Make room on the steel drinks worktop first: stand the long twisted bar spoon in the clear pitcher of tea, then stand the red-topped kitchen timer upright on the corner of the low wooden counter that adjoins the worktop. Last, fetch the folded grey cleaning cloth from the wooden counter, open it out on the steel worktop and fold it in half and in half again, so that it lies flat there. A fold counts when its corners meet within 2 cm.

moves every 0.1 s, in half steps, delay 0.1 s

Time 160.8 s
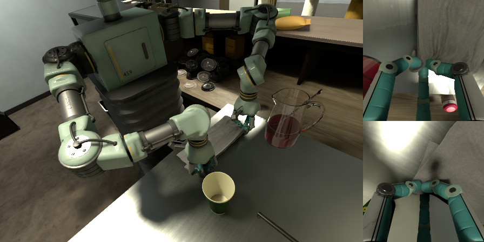C542 R495638338499600501571500570004t500488643i504501642m489509645e429574313 L544638383499600501403499523003t500512645i513496644m497499646e570557445

R466414531504500505500 L466412533504500505500
R465416533504500505500 L465414535506500504500
R458418539508500507500 L461418540510500507500
R454422545511500510500 L454420545511500510500
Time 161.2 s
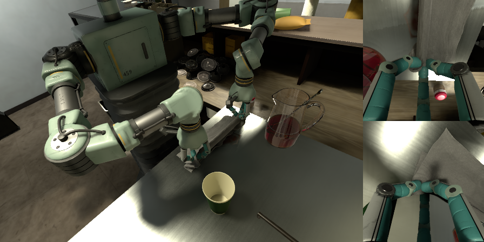C542 R490625343497600503571500570004t500488643i504501642m489509645e428567311 L539624389497600503403496523003t500512645i513496644m497498646e570550449

R446426551515500513500 L447426552515500513500
R440430558516500517500 L441430559515500515500
R434434563516500517500 L437434564518500516500
R433438565517500519500 L434438567518500516500
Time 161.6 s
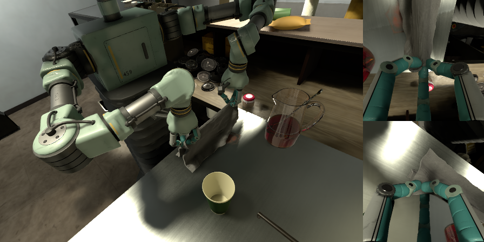C542 R481614352490599511571500570004t500488643i504501642m489509645e427562310 L530613397489599511403487523003t500512644i513496644m497498646e570546452

R432448568519498518500 L432448568519498518500
R430458569519498518500 L430458569519500518500t500478486
R430474569519500518500 L432474568519500518500
R432486568516500517500 L432486568518500516500
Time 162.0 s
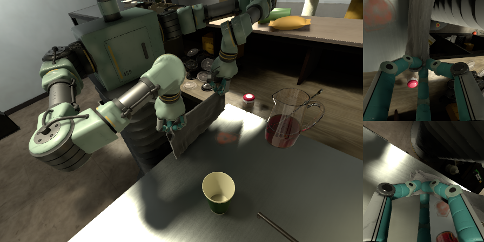C542 R471607363481596520571499571004t500488643i504501642m489509645e427562309 L520606408480596520405476521003t500512644i513496644m498498646e570544454

R432498568516500517500 L434498567518500516500
R437504564515500515500 L437504564515500515500
R452506545 L451504548
L471502528507500506500i471513478
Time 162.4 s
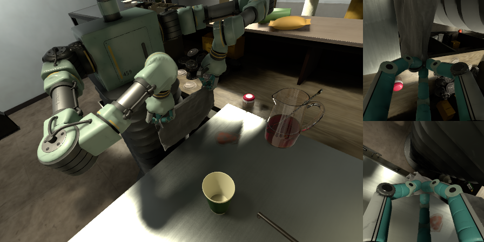C542 R461607372473592528571499570001t500491642i504499642m489507645e426568310 L510606418473592528407467519003t500511644i513496644m498498646e571547455

R487500510503500503500i476489480
hold
hold
hold
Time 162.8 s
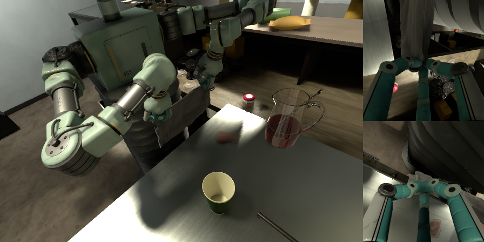C542 R460607374472591529571499570002t500491642i505499642m490508645e426570310 L509606420472592529408466518003t500511644i513496644m498498646e571547455

hold
hold
hold
hold
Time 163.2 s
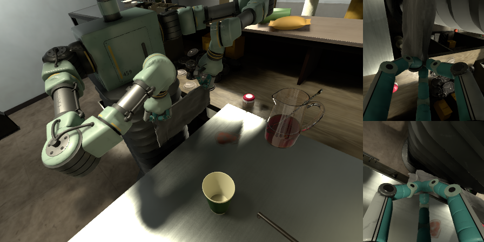C542 R460607374472591529571499570002t500491642i505499642m490508645e426570310 L509606420472591529408466518003t500511644i513496644m498498646e571547455

hold
hold
hold
hold
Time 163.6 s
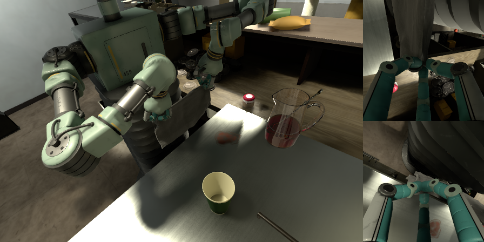C542 R460607374472591529571499570002t500491642i505499642m490508645e426570310 L509607420472591529408466518003t500511644i513496644m498498646e571547455

hold
hold
hold
hold
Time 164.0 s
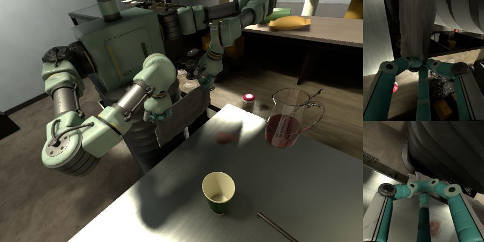C542 R460607374472591529571499570002t500491642i505499642m490508645e426570310 L509606420472591529408466518003t500511644i513496644m498498646e571547455

hold
hold
hold
hold
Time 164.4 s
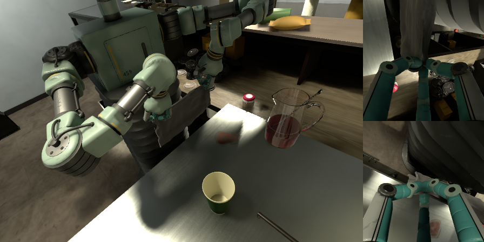C542 R460607374472591529571499570002t500491642i505499642m490508645e426570310 L509607420472591529408466518003t500511644i513496644m498498646e571547455

hold
hold
hold
hold
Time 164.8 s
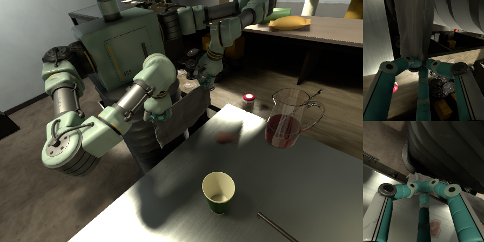C542 R460607374472591529571499570002t500491642i505499642m490508645e426570310 L509607420472591529408466518003t500511644i513496644m498498646e571547455

hold
hold
hold
hold
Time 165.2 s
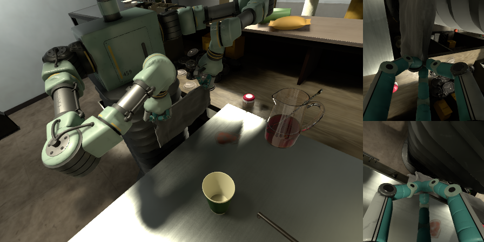C542 R460607374472591529571499570002t500491642i505499642m490508645e426570310 L509607420472591529408466518003t500511644i513496644m498498646e571547455

hold
hold
hold
hold
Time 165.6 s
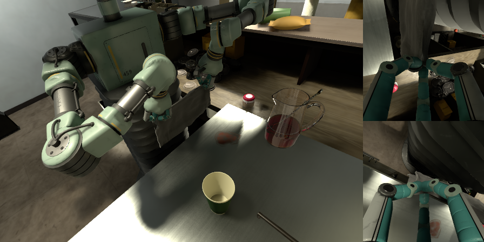C542 R460607374472591529571499570002t500491642i505499642m490508645e426570310 L509607420472591529408466518003t500511644i513496644m498498646e571547455

hold
hold
hold
hold
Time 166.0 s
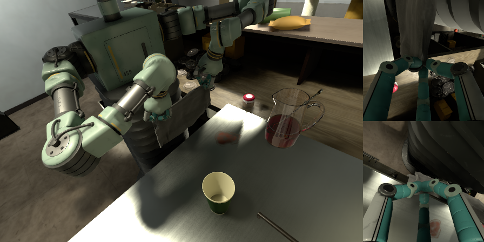C542 R460607374472591529571499570002t500491642i505499642m490508645e426570310 L509607420472591529408466518003t500511644i513496644m498498646e571547455

hold
hold
R497526499 L497526499e499508494
R497552499 L497552499
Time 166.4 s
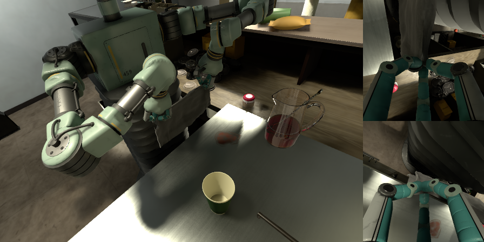C542 R460607374472591529571499570002t500491642i505499642m490508645e426570310 L509607420472591529408466518003t500511644i513496644m498498646e571547455

R500576496 L500576496
R505582491 L505582491
R516578482496500495500 L516578482497498497500
R526570471492500493500 L526570471493500494500
